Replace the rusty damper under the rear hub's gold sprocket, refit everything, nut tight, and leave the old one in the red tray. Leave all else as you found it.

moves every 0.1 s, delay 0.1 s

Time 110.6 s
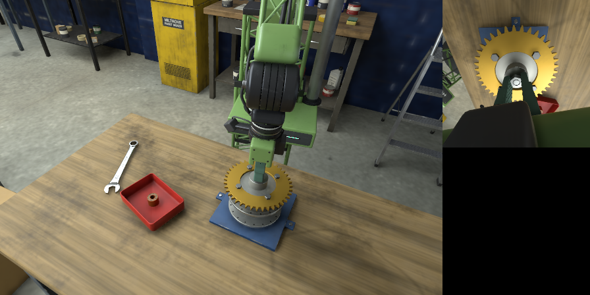C540 R525621366500600500470500405018e537470440

R500500500500540500500
R499499500500540500500
R499499500501540501500
R500499500501540501500
R500499500500540500500
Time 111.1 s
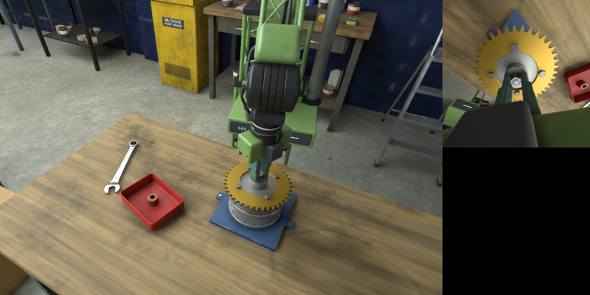C540 R525621366500600501412500453018e537470440

R500499500500540500500
R499499500500540501500
R500499500500540501500
R500499500500540500500
R500499500500540501500
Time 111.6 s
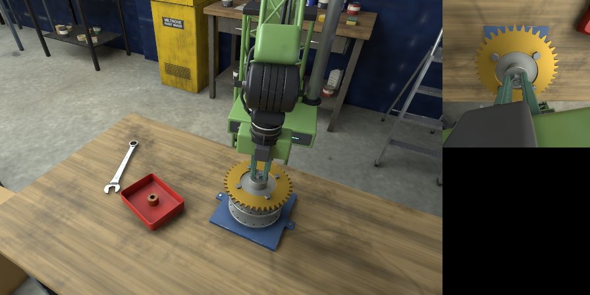C540 R525622366500600501404500528018e537470440

R500499500500540501500
R500499500500540500500
R500499500500540500500
R500499500500540501500
R500499500500540501500
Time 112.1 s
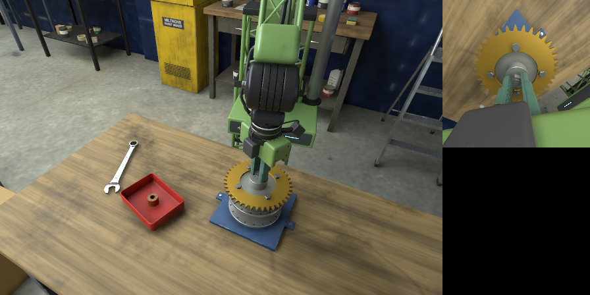C540 R525622366500600500451500587018e537470440

R500499500500540500500
R500499500500540500500
R500499500500540501500
R500499500500540501500
R500499500500540500500
